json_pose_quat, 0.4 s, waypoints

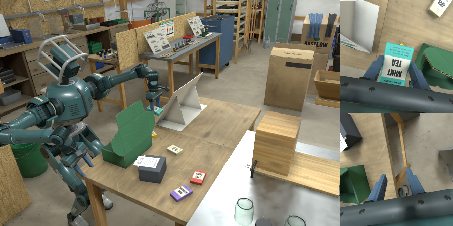R 520 -355 943, 22 26 -94, 5 -97 -26, 44. L 506 223 983, 1 -1 -100, 7 -100 1, 57. Base. Camera 1345 -950 1696, -47 75 -46, 86 51 -4
{"right": {"position": [0.520, -0.355, 0.943], "rotation": [0.131, -0.985, -0.010, -0.112], "gripper": 0.044}, "left": {"position": [0.506, 0.223, 0.983], "rotation": [0.007, 0.999, 0.035, 0.006], "gripper": 0.057}, "base": [0.000, 0.000, 0.000]}

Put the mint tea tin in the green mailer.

{"right": {"position": [0.520, -0.356, 0.943], "rotation": [0.130, -0.985, -0.010, -0.112]}, "left": {"position": [0.422, 0.172, 1.013], "rotation": [0.017, 0.998, -0.023, -0.047], "gripper": 0.044}}
